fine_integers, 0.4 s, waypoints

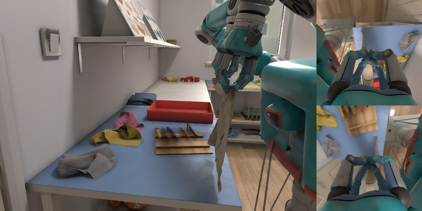R 296 -75 289, 22 0 -98, -65 74 -15, 4, tips 0 -10 120, 8 0 119, 0 7 119, -6 0 118. L 308 133 288, 20 0 -98, 72 67 15, 4, tips 0 10 119, 7 0 118, 0 -8 119, -8 0 119. Base. Camera 405 646 371, 12 -96 -24, -99 -13 0
29564,-7481,28931,-10516,27398,-1176,385,0,-1032,12025,826,0,11924,0,693,11914,-576,0,11842,30762,13332,28790,11929,26972,1187,395,0,972,11948,665,0,11815,0,-764,11911,-781,0,11864,0,0,0

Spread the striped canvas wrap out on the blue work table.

27389,-7373,25565,-10560,27489,-1194,0,0,545,10999,-1292,0,10371,0,-1456,10309,1352,0,10438,28544,13496,25493,12042,26914,1170,0,0,-401,11022,-1216,0,10479,0,1332,10383,1179,0,10430,13,-3,3
